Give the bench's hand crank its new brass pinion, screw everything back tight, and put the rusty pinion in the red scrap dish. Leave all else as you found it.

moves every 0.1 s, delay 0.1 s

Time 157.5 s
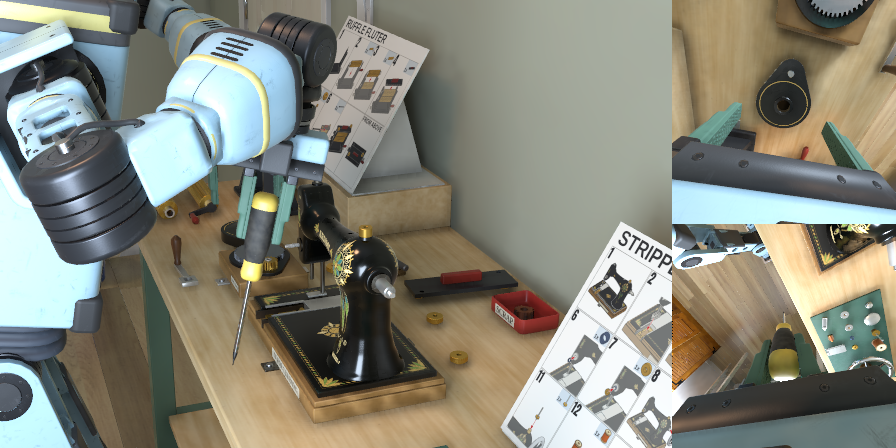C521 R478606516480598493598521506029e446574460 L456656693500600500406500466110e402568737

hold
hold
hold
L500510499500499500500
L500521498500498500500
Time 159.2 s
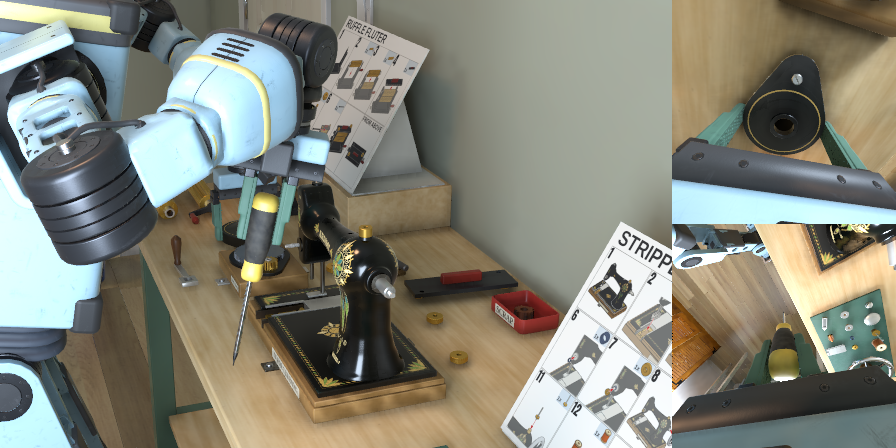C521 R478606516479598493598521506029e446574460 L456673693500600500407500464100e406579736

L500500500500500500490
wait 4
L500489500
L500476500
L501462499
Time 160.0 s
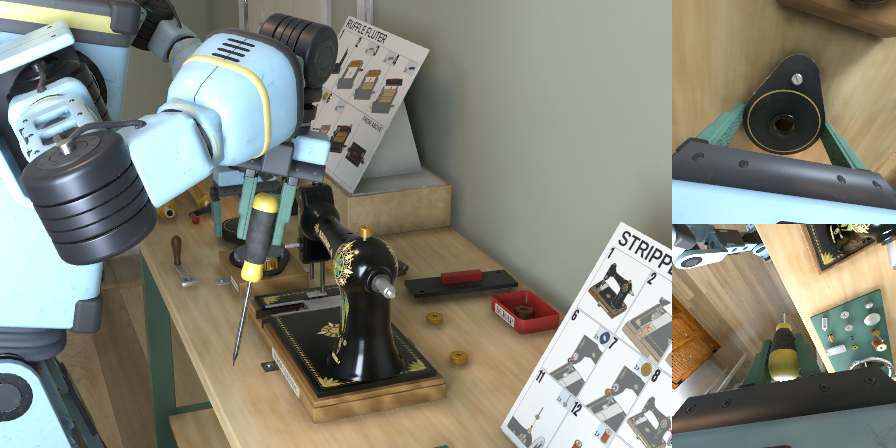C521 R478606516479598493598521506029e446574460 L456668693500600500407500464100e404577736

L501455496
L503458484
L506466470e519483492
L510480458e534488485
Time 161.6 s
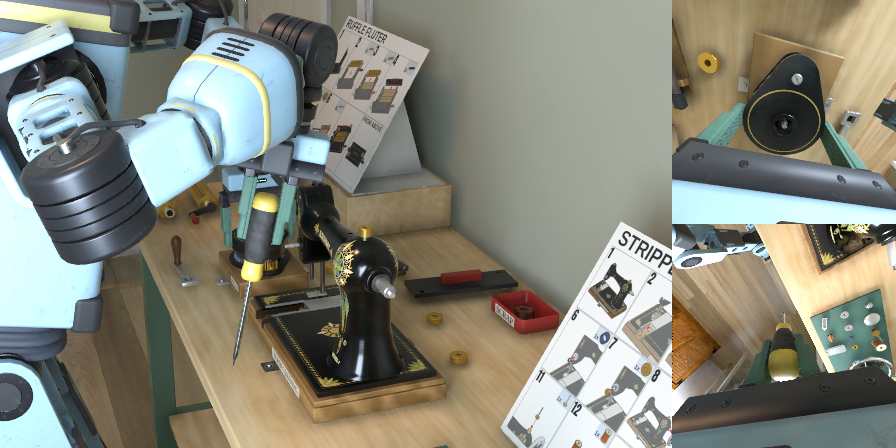C521 R478606516480598493598521506029e446574460 L466660650500600500406500465100e437575715

hold
L500502500
L500504500500501500500
L500505500
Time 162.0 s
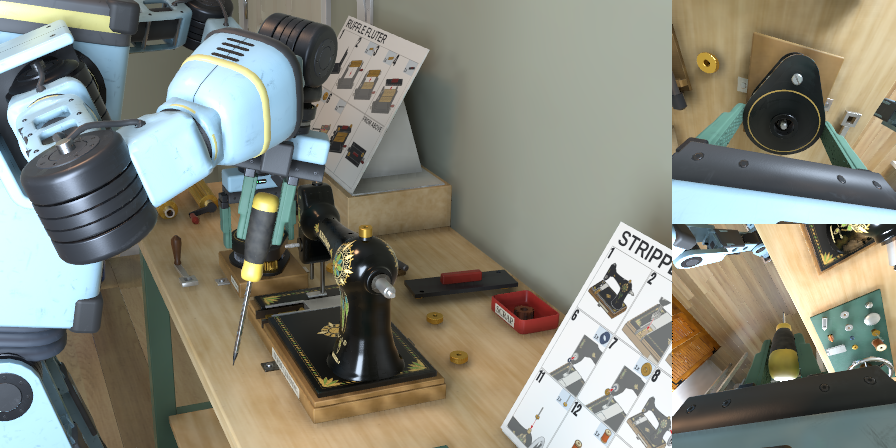C521 R478606516479598493598521506029e446574460 L465661650500600500406500465100e437576715

L500505500
L500506500
L500506500
L500504500
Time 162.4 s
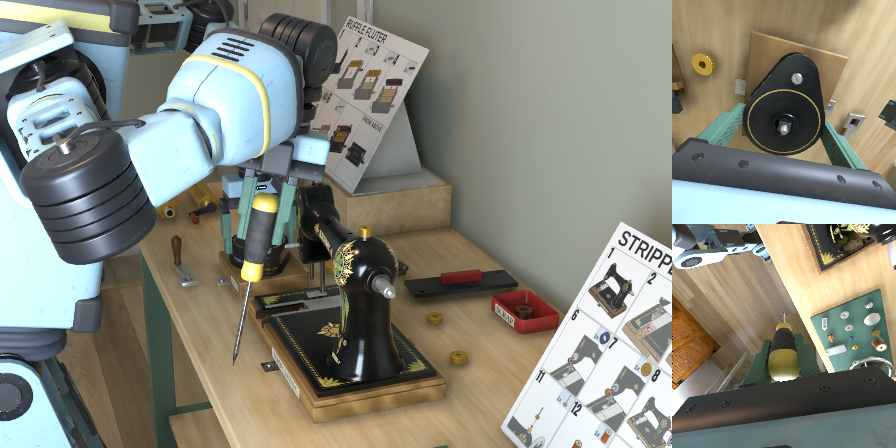C521 R478606516480598493598521506029e446574460 L465663650500600501406500465100e438577714

L500501500
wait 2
L500502500
L500505500
L500504500
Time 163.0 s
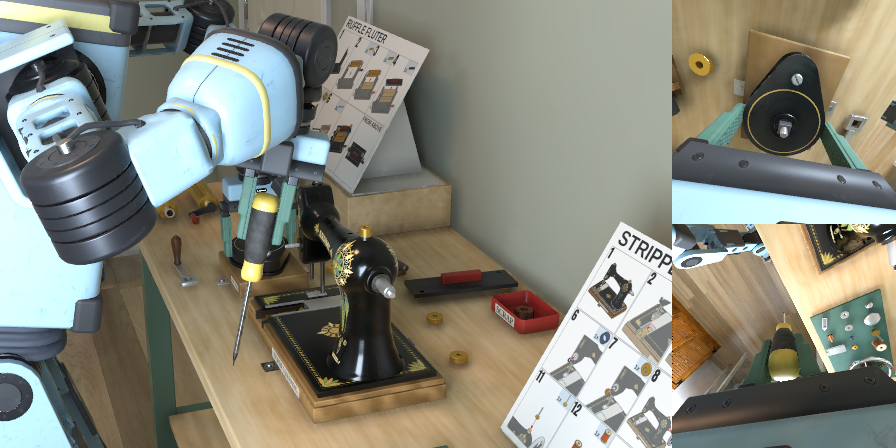C521 R478606516480598493598521506029e446574460 L465665650500600500406500465100e438578714

L500502500500500500510
hold
hold
hold
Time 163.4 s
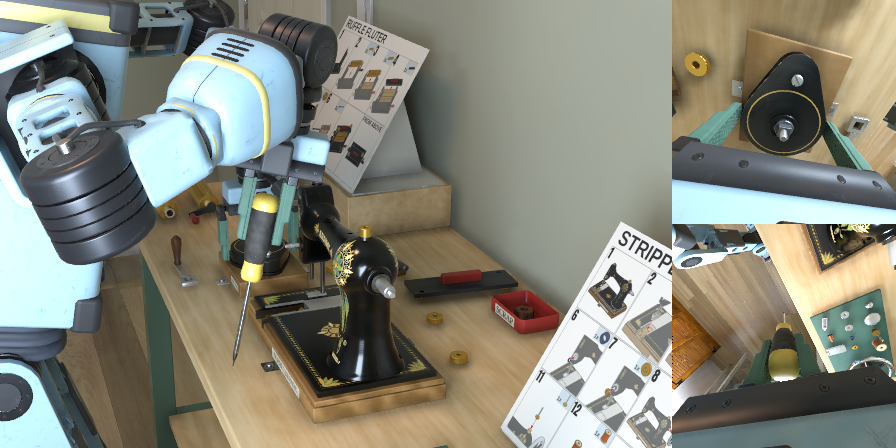C521 R478606516479598493598521506029e446574460 L465666650500600500406500465110e438579714

hold
hold
R496500511501495500500 L500490500498500499500
R492500524502489501500 L500481499495500499500
R488499537504484502500 L501481499489501498500
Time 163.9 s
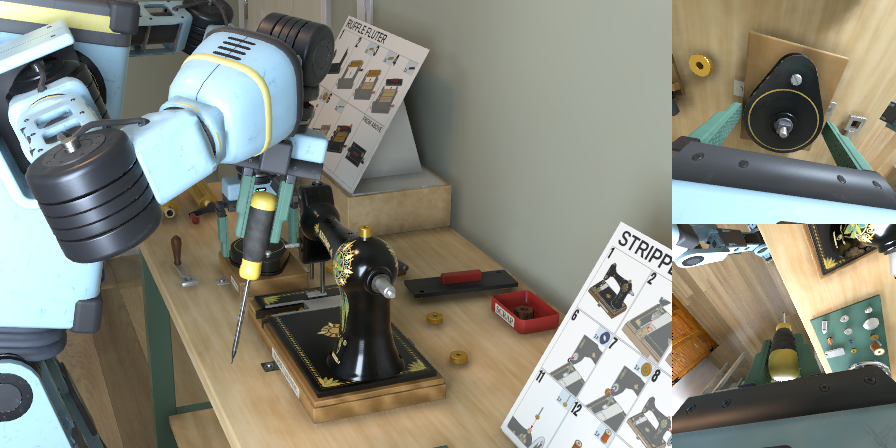C521 R476606521480598492597521515029e449572462 L466661650501600497406500465110e436577716

R485499546505481502500 L501486499483501496500
R483500550505479501500 L502488499481501495500
R483500551505478502500 L502489498480502495500e470504523
R483500550505477502500e545480535 L501491497480502495500
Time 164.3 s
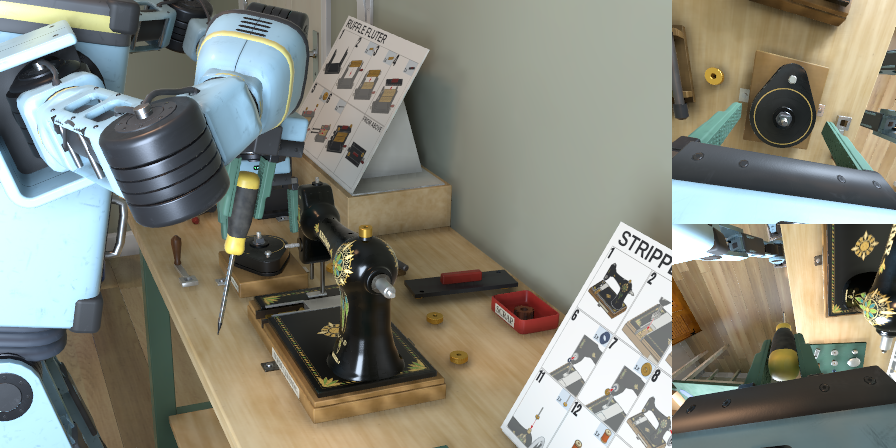C521 R469606542480598492587522545029e467566472 L466655649508595470405497468110e423578727

R483499550506477502500e544481542 L501492497480501495460
R483499551506478502500e542482547 L501492497480501495460
R483500551505478503500e541485553 L501493498481501495460
R484500551505478502500e537488558 L502490499481501495460
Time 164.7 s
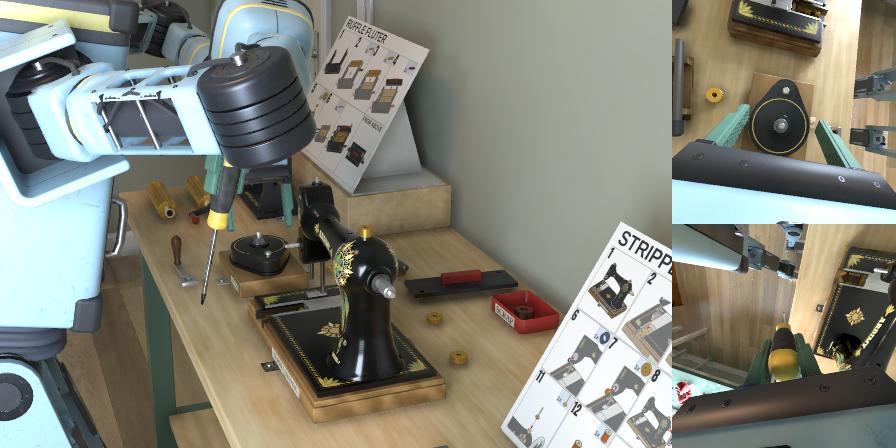C521 R461606564480598492565520573029e486558493 L467651648514581443404496471076e410583733

R484500551506478502500e531490560 L500491499480502495469
R483499552506478502500e525491562 L501490498480501494500
R483499552506478502500e520496563 L501491498480501494500
R486500552506479501500e513496563 L501490499480501494500
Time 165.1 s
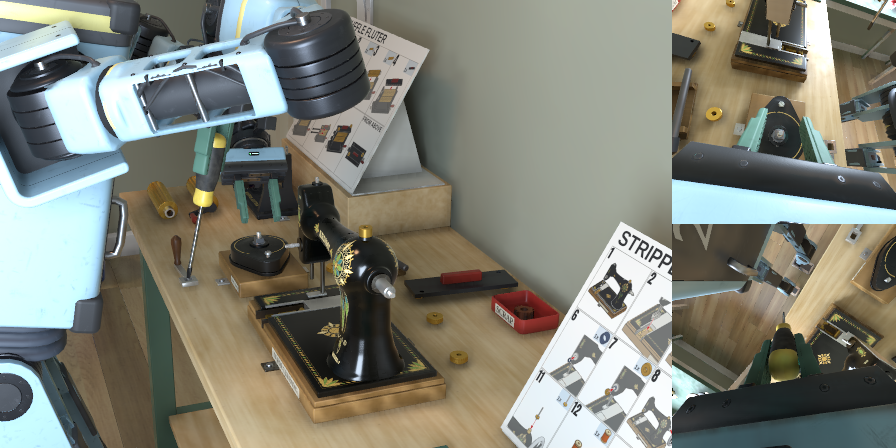C521 R453606587480598492536515592029e497554521 L468647647520559422404497473045e400591736

R490501552505482499500 L500491499480501494500
R498501554503487496500 L501489500480501494500
R505502554502493493500 L501490501480501494500
R514504552502499490500 L501490501480500493500
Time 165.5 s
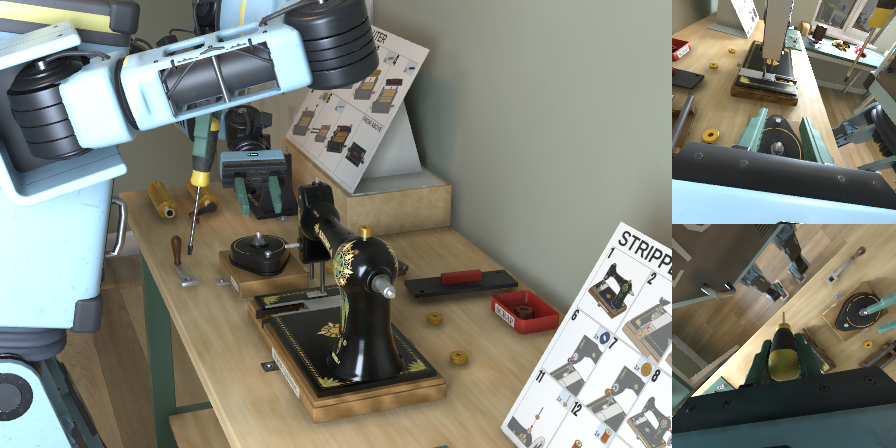C521 R451606610486599492517510598029e498553548 L468643648523531408403498475045e392602735

R522504550502504487500 L500489500481500494500
R525504549501507486500e487487541 L500491500485500496500
R526505548501508485500e485488540 L500494500490500497500
R523513541502507487500e487496533 L500497500495500498500
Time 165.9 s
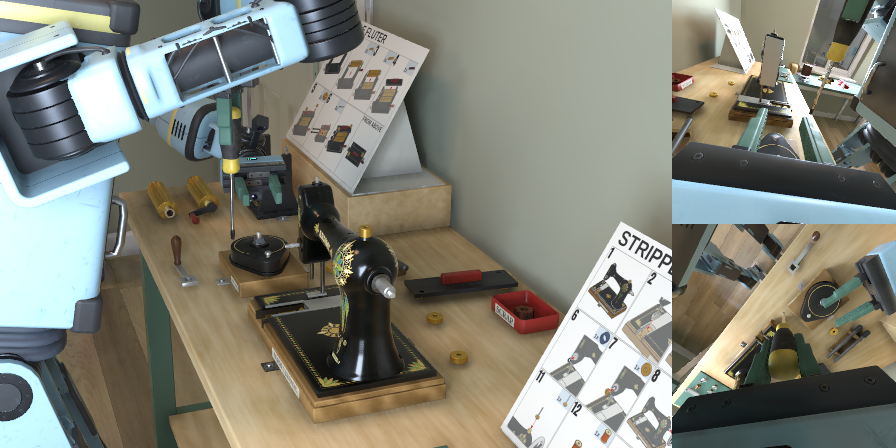C521 R461609631505600494526505596029e493549566 L468639648524508403403499475045e389610732

R517520531502505490500
R510520516
R505517504501501498500
R502509500
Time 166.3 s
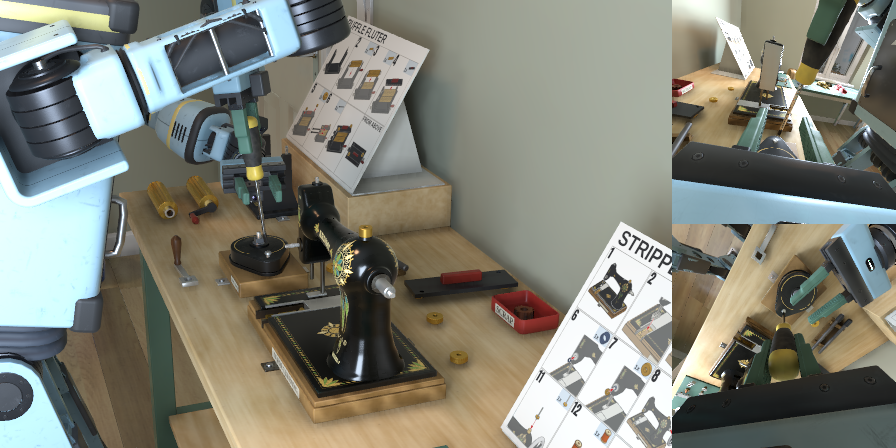C521 R465617640514599495531500595029e490551574 L468639648525507403403500475045e388611732

hold
R500500500
hold
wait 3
R501500499
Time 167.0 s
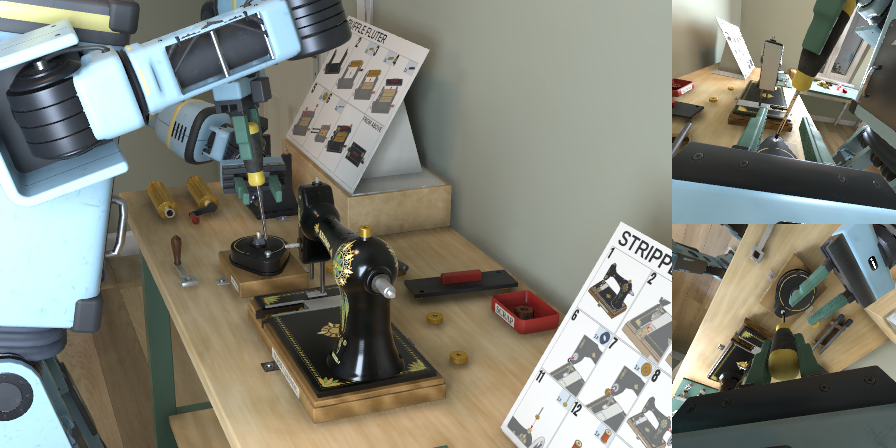C521 R465618640514599495531500595029e490552574 L468639648525507403403500475045e388611732

hold
hold
hold
R501501500
R501503499
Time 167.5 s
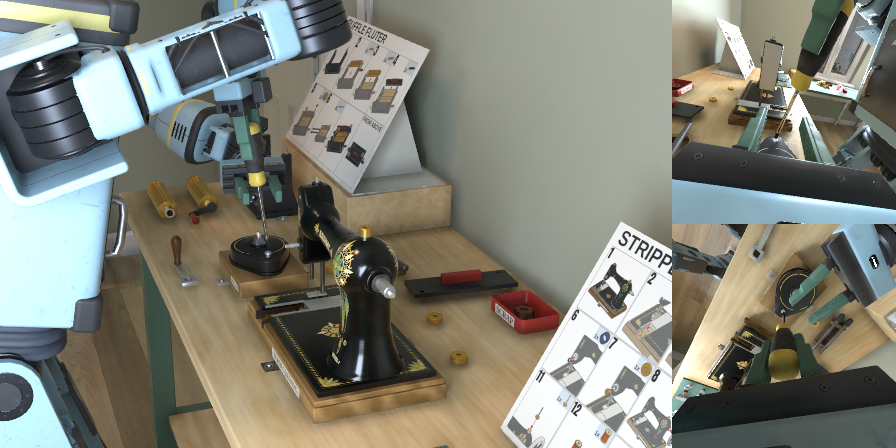C521 R466618639514599495531500595029e491552573 L468639648525507403403500475045e388611732

R501504499
R500503500
R500502500
hold
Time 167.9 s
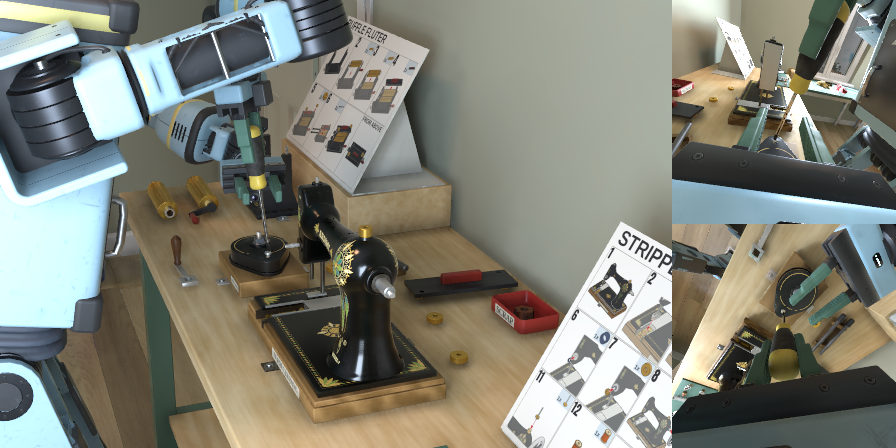C521 R466619639514599495531500595029e491552573 L468639648525507403403500475045e388611732

hold
R500500500
R500499500
R500500500 L500500500
hold
R499500498
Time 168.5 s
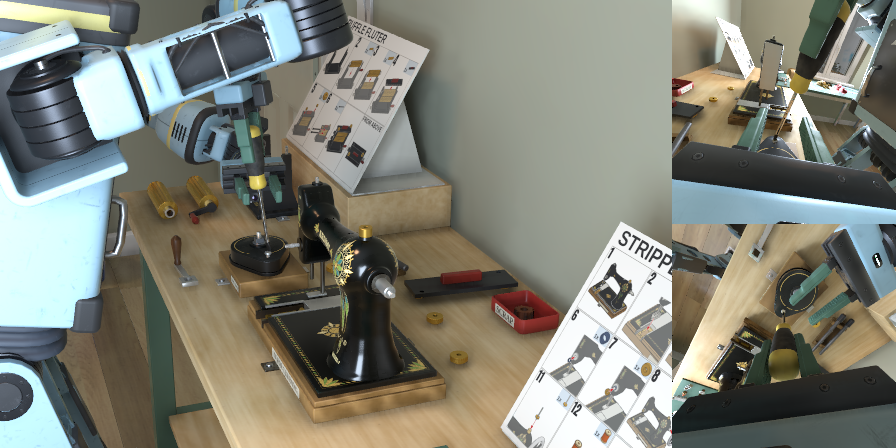C521 R466619639514599495531500595029e491552573 L468639648525507403403500475045e388611732

R498501496
R498501495
R498501496
R498501497498501501500
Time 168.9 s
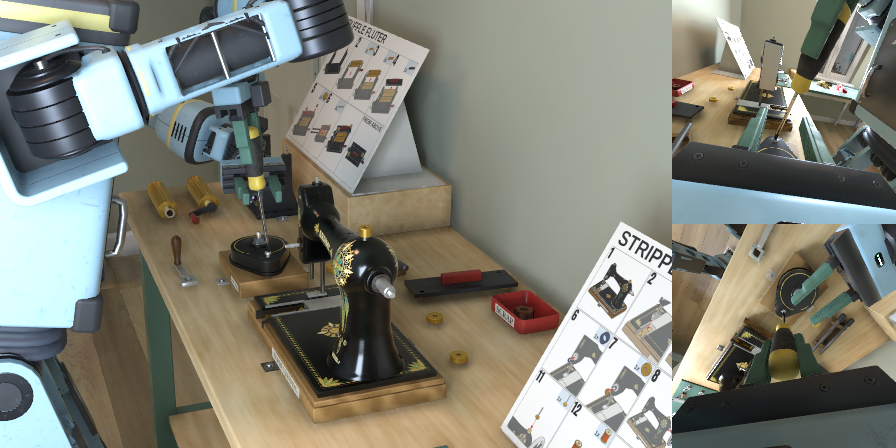C521 R466619638515599497531498595029e491552572 L468639648525507403403500475045e388611732

R499502499498503502500
R502502499498503503500
R504502499499503505500
R507501498500503506500
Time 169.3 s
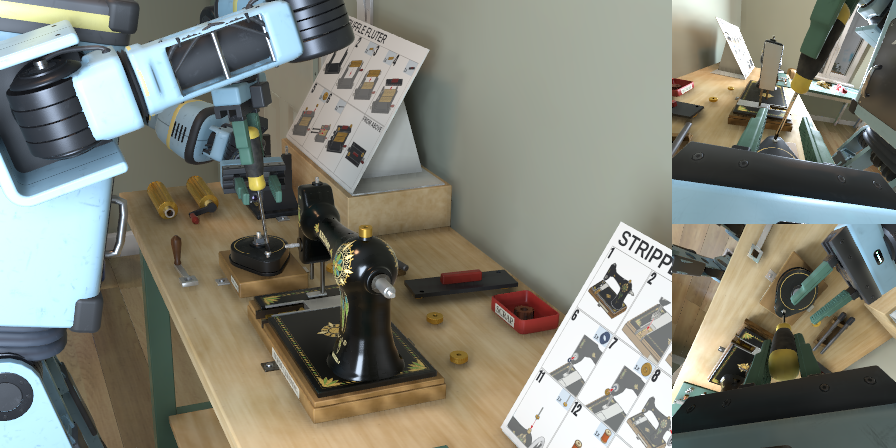C521 R466619638513599497534498594029e492553571 L468639648525507403403500475045e388611732

R509501498501502508500
R510501497502501508500
R509501497502501507500
R505501499502501505500
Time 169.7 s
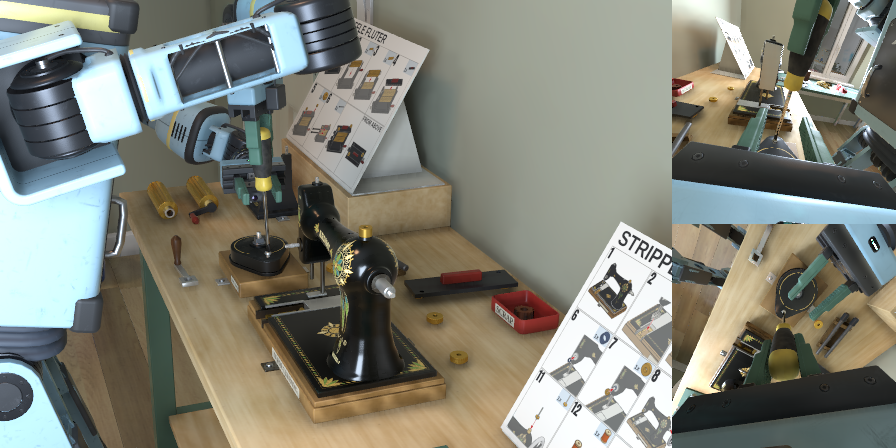C521 R470619637503600499536499593029e495557565 L468639648525507403403500475045e388611732

hold
hold
R499501501500522500500 L502500493500500500480
R499501500500545500500 L504500485
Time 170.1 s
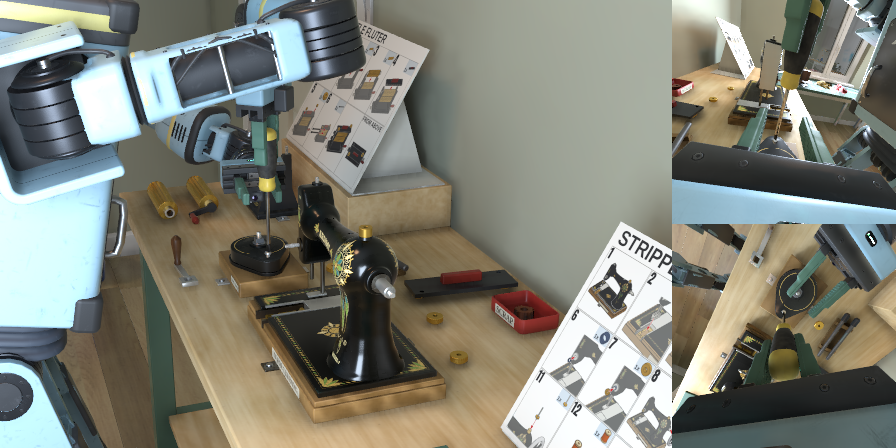C521 R471619637501600500541500591029e495556565 L468639648525507403403500475045e389611731

R500501500500553501500e498491500 L506500477
R500501500500554500500 L507500474
R499501501500554500500 L506499477
R499501501500554499500 L504499485
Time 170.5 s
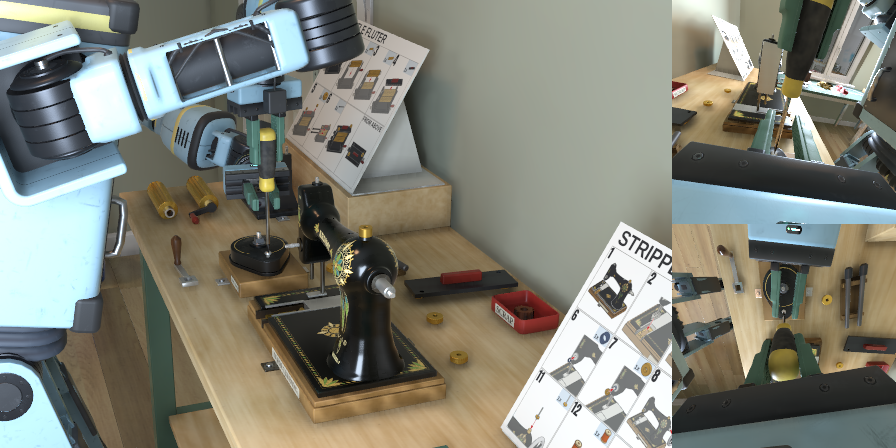C521 R471619637500600499594500533029e494553565 L471639637524507403403500476025e395615728

R500501501500554500500 L502500493
R500501501500553500500e496489501 L500500498500500500483
R500501500500553499500 L500500500
R500501500500554499500
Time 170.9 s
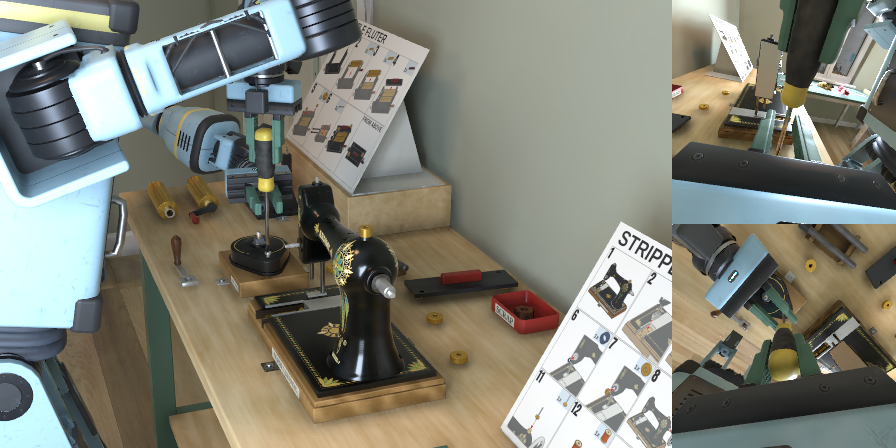C521 R471619637500600499589500454029e493548565 L472639634524507403403500476011e395615728

R500501500500554499500
R500501500500554500500 L503501500500500500497
R500501500499554500500e493486504
R500501501499554499500
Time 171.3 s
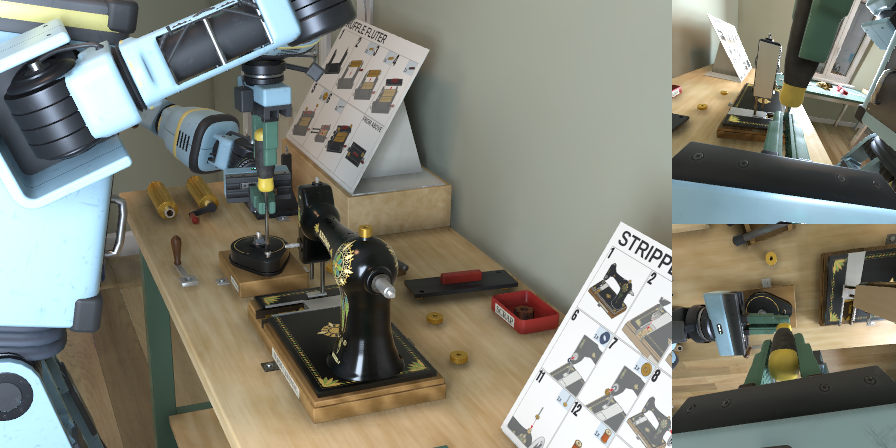C521 R471619637499600500526501404029e491543566 L471639635523507403403499477006e396615727

R500501500499554499500 L503501500500499500508
R500501500499554499500
R500501500499553500500
R500501500499550500514
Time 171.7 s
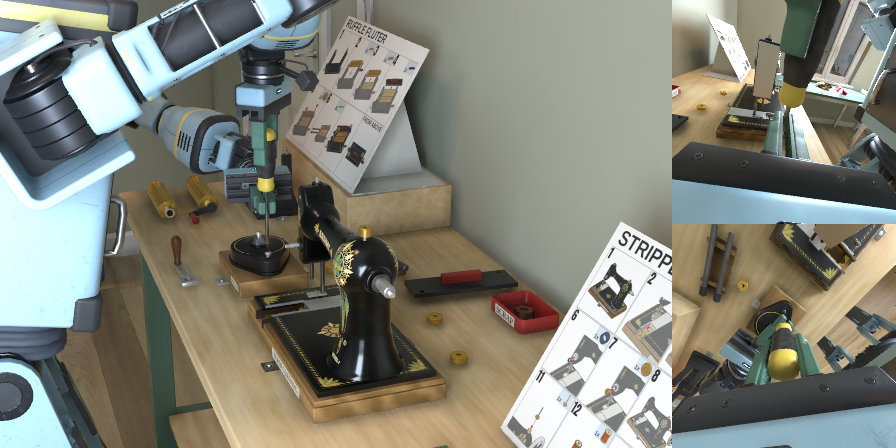C521 R471619637499600501447500415029e487537567 L471639635523506403403499477006e396615727

R500501500499531500500
R500501500499510499500
hold
R500500500500496500500
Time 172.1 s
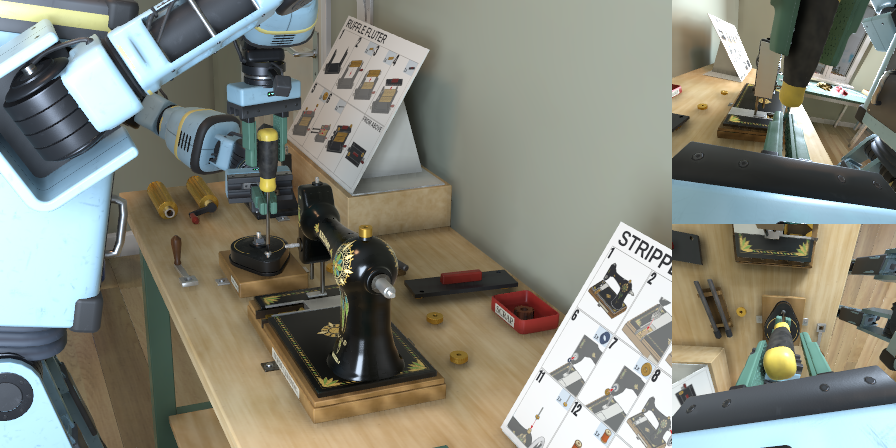C521 R471620637500600500419500441043e486535568 L472639635524507403403499476006e396615727

R501499500500477500500
R501499499500456500500
R500500500501447501500
R500500500501446501500
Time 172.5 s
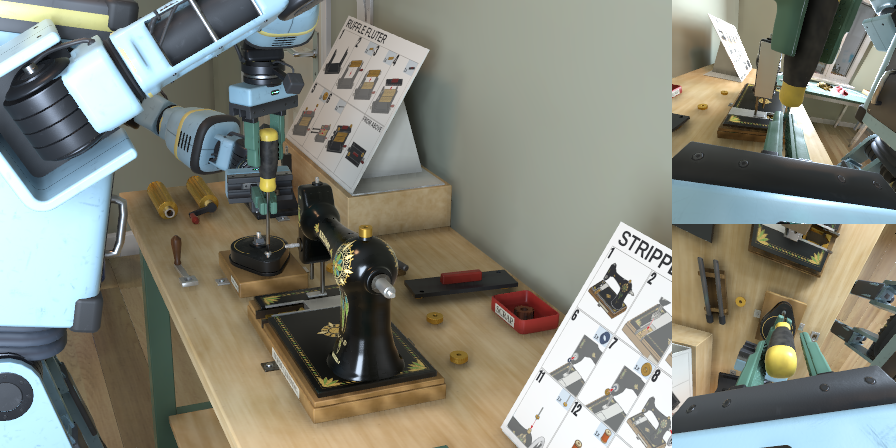C521 R471619637500600500454500411043e489540567 L472639635524507403403499476006e396615727

R500500500500446500500e506511498
R500500500500445499500
R500500501501445500500
R501500500501446500500
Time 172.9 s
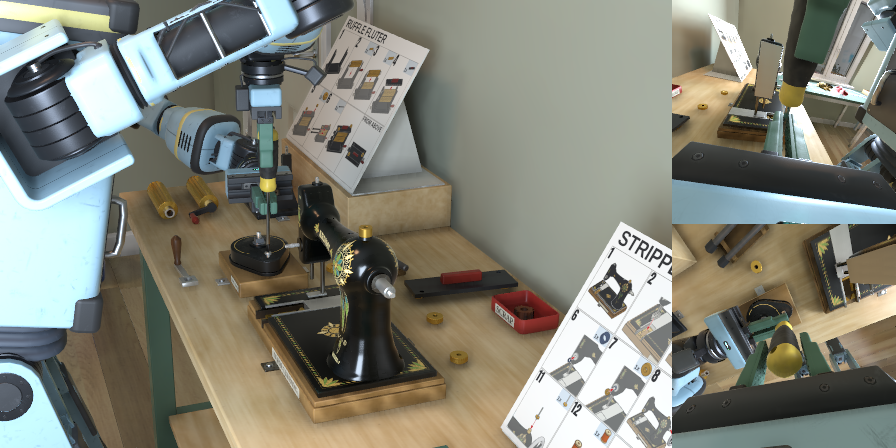C521 R471619637500600500535500406043e492545566 L472639635524507403403499476006e396615727

R501500500500446500500
R500500500500446500500
R500501500500446500500e503509499
R500500500500445500500
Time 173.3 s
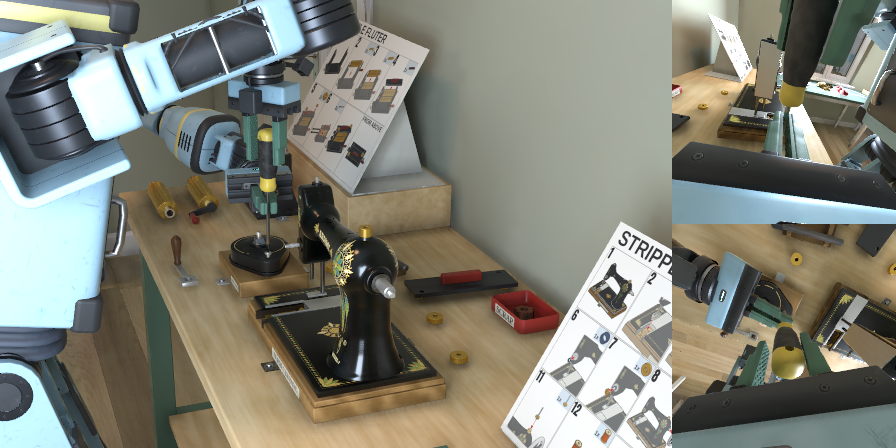C521 R471619637500600500593500462043e494550565 L472639635524507403403499476006e396615727

R500500500501445500500
R500501500501446501500
R500501500500446500500
R500500501500446500500
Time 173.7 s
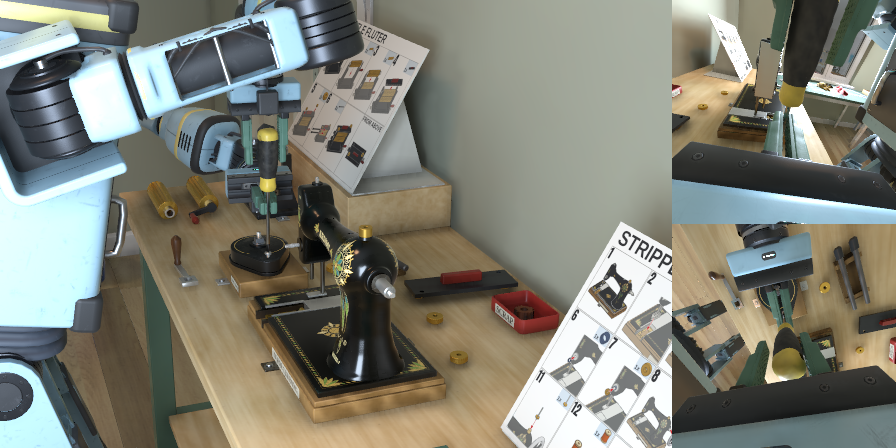C521 R471619637500600501590500543043e495555565 L472639635524507403403499476006e396615727

R500500500500445500500e502505500
R500500500500445500500
R500500500500445500500
R500499500500446501500
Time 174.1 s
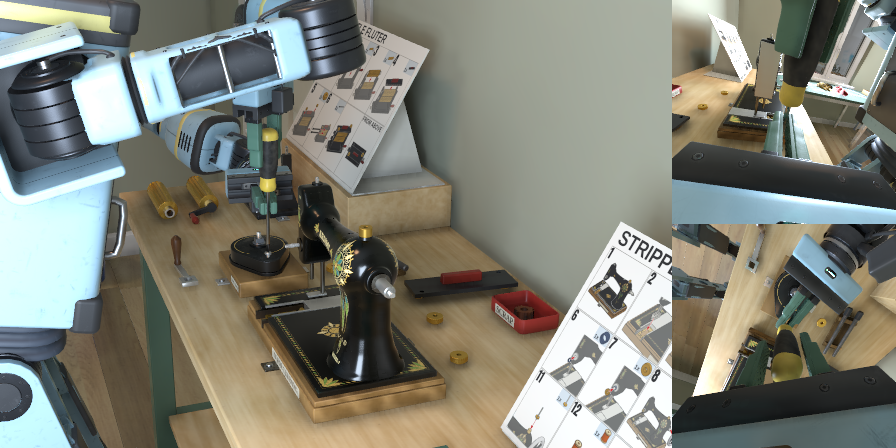C521 R471619637500600500527500596043e496558565 L472639635524507403403499476006e396616728

R501500500500446501500
R501500500500446500500e500505500
R500500500500446500500
R500500500501446500500
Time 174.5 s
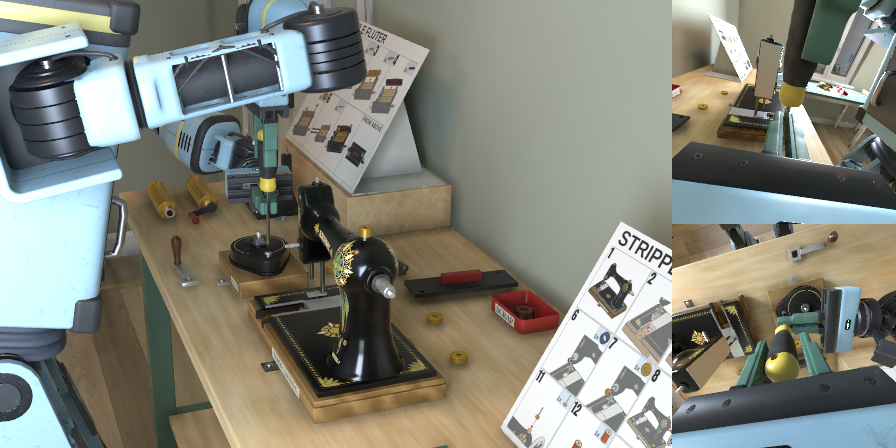C521 R471619637500600500448500585043e496561565 L472639635524507403403499476006e396615727

R500501500500445500500
R500500500500445500500
R500500500500445500500e501503501
R500500500500450500500
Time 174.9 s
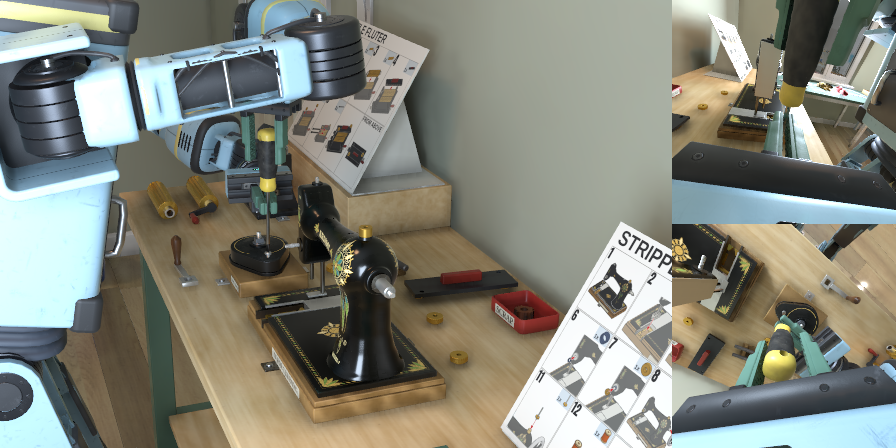C521 R471619637500600500402500518043e497564565 L472639635524507403403499476006e396615727

R500500500500469500500
hold
hold
R500500500500500500460
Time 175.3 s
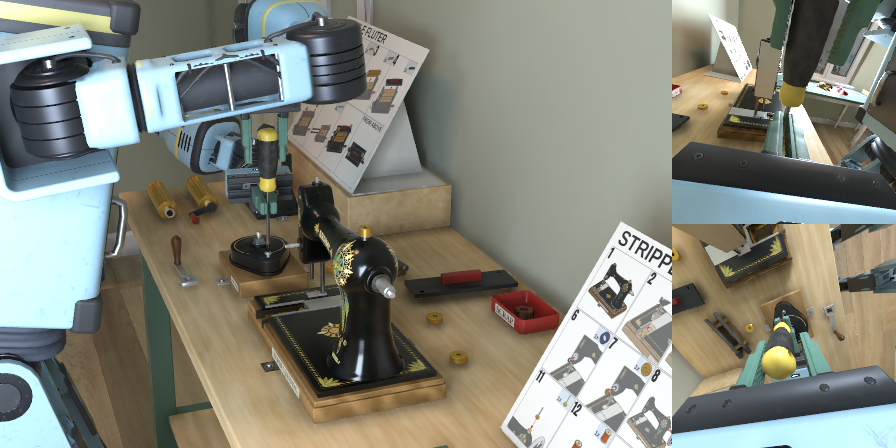C521 R471619637500600500402500480043e497564565 L472639635524507403403499476006e396616728

R500500500500500500460
R500500500500500500460
R500501500500500501490
R500501500500500501490
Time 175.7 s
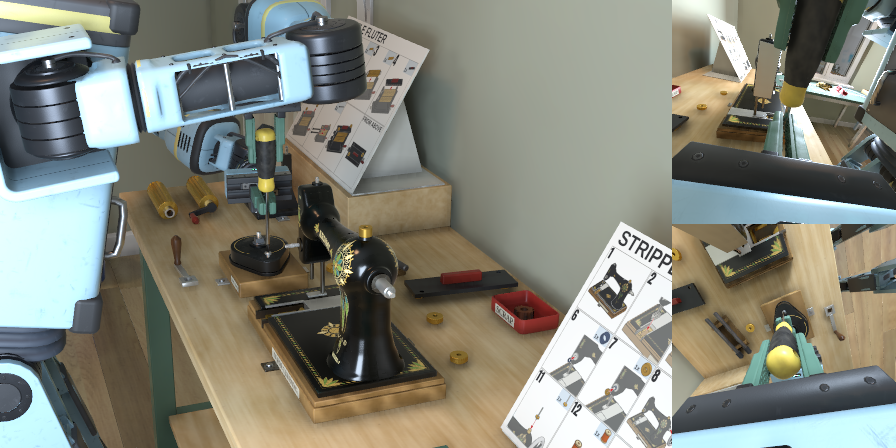C521 R471619637500600500402500480032e497564565 L472639634523507403403499476006e396616728

R499501500500500500490
hold
hold
hold
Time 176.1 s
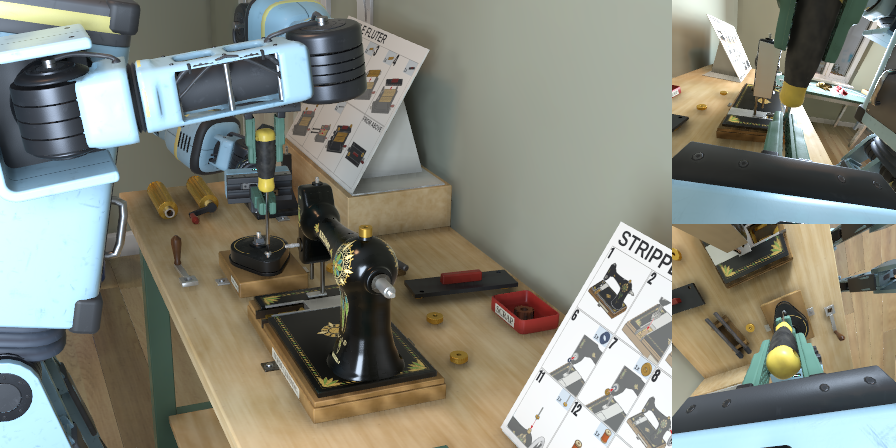C521 R471619637501600500402500480032e497564565 L471639634523506403403499477006e396616728

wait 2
R500501500500523501500
R500502500500546500500
R500502500500554500500e499494500 L502500500
R500502500500555500500
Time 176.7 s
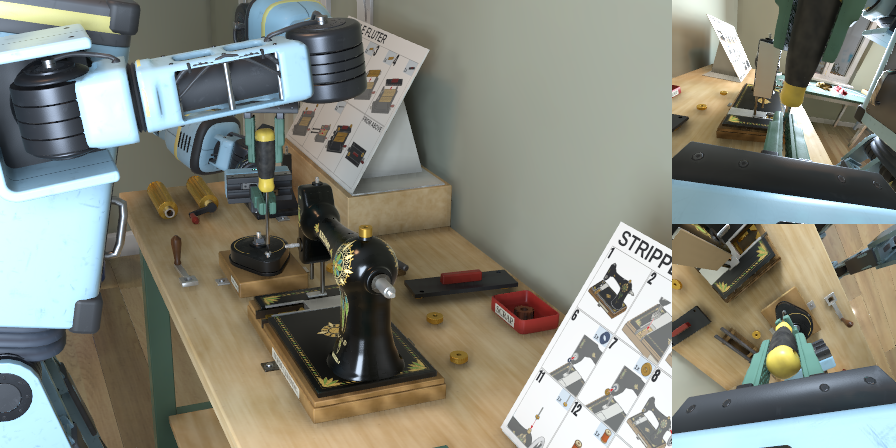C521 R471619637500600500403500524032e497563565 L471639635523506403403499477006e396616728

R500502500500555500500
R499502500500555500500 L502500499500499500500
R499502501500555500500
R499502501499555500500e498491502
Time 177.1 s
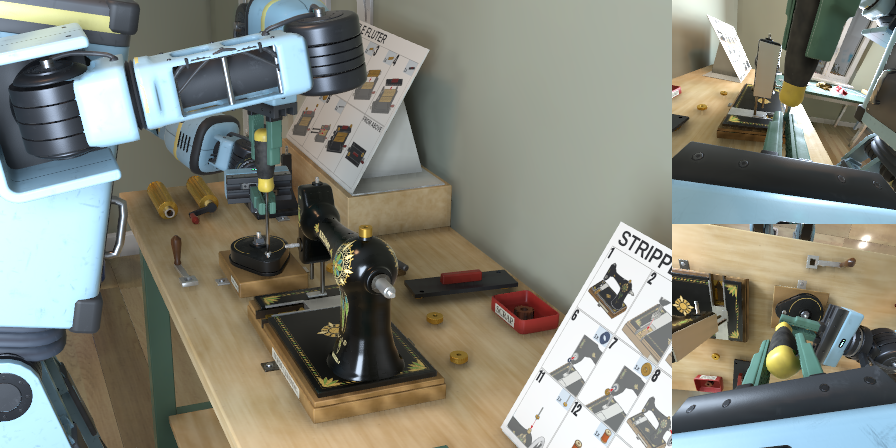C521 R471619637500600500452500588032e496561564 L471639635524506403403500476006e395616728

R500502501500555500500
R500502500500555500500
R500502500500555500500
R499502500500555499500
